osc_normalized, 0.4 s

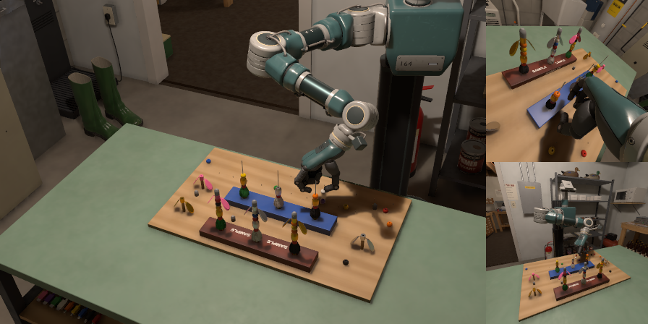R 569 -264 88, 22 3 -97, 13 -99 0, 16, tips 17 25 107, 18 69 108, 7 43 72, -10 40 61, -21 39 55. Base. Camera 1659 -247 1054, -77 -14 -62, -13 99 -6

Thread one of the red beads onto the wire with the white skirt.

[-0.383, 0.155, -0.226, 0.028, -0.262, -0.134, 0.65, -0.002, 0.003, -0.007, 0.000, 0.000, 0.000, 0.000, -0.001, 0.006, 0.000, 0.000, 0.013, -0.003, 0.004, 0.014, 0.000, 0.000, 0.000]
